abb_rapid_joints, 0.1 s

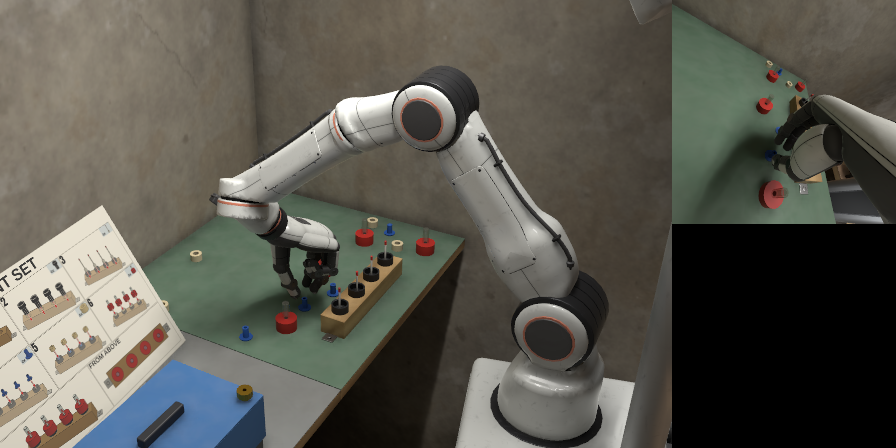R joints 13 30 99 -63 84 105, 543 -259 58, -1 -2 -100, -55 -83 3, 17, tips 22 47 176, 34 86 178, 9 86 177, -14 57 94, -30 56 85. Torso joints 568. Base. Camera 115 1012 959, 24 -84 -49, -96 -27 -1
MoveAbsJ [13.5,30.4,98.7,-62.6,83.9,105.4], vmax, fine, tool0;
g_MoveTo 17.3;
Set_thumb [21.6,47.3,176.4];
Set_index [33.5,86.0,177.6];
Set_middle [9.0,85.7,177.5];
Set_ring [-14.3,57.1,94.0];
Set_little [-30.4,55.6,84.9];
Set_torso [568.4];
Set_base [0.0,0.0,0.0];

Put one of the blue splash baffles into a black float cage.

MoveAbsJ [13.2,32.1,98.8,-63.0,82.7,107.4], vmax, fine, tool0;
g_MoveTo 16.8;
Set_thumb [21.6,48.3,176.4];
Set_index [33.5,86.1,177.6];
Set_middle [9.0,84.8,177.5];
Set_ring [-14.4,57.1,94.1];
Set_little [-29.9,55.6,85.0];
Set_base [0.2,0.0,0.0];
